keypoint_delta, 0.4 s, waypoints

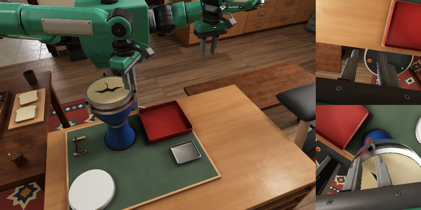R -113 445 597, 0 100 1, -39 1 -92, 22. L 176 419 751, 1 100 0, -96 1 -30, 32. Base. Camera 753, -3 68 74, 100 4 0

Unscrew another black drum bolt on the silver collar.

R514502487520500484481500517 L499500500 B500500500
